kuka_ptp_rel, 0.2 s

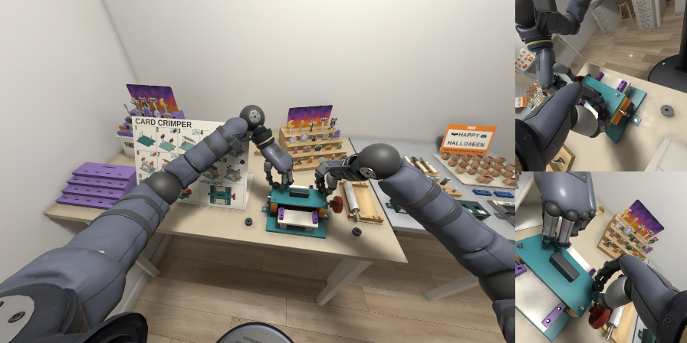R joints 61 34 -53 112 48 -87 39, 545 -92 112, 1 1 -100, 93 38 1, 21, tips 14 28 125, 24 63 125, 6 64 124, -10 40 66, -21 39 60. L joints 66 22 -50 80 95 -97 -58, 528 58 112, -1 0 -100, 36 93 0, 20, tips 16 -29 125, 24 -64 125, 6 -64 125, -10 -40 66, -21 -39 60. Torso joints 653. Base. Camera 132 20 522, 72 18 -67, 25 -97 0

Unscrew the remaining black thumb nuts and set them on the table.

R: PTP_REL {A1 0.10, A2 1.74, A3 1.11, A4 -3.29, A5 9.76, A6 6.30, A7 -16.96}
R: GRIP(5.2)
R: SET_thumb({thumb_x -0.4, thumb_y -5.2, thumb_z 2.2})
R: SET_index({index_x 0.1, index_y 2.3, index_z 1.4})
R: SET_middle({middle_x 0.0, middle_y 1.1, middle_z 1.7})
R: SET_ring({ring_x 0.0, ring_y 1.0, ring_z 1.6})
R: SET_little({little_x 0.4, little_y -0.5, little_z 0.9})
L: PTP_REL {A1 -2.67, A2 3.57, A3 1.08, A4 7.85, A5 -5.36, A6 7.21, A7 15.11}
L: GRIP(2.0)
L: SET_thumb({thumb_x 0.4, thumb_y -9.3, thumb_z -3.6})
L: SET_index({index_x -0.5, index_y 3.7, index_z -1.5})
L: SET_middle({middle_x -0.1, middle_y 3.8, middle_z -1.6})
L: SET_ring({ring_x 0.0, ring_y 0.0, ring_z -1.9})
L: SET_little({little_x -0.1, little_y 0.0, little_z -1.0})
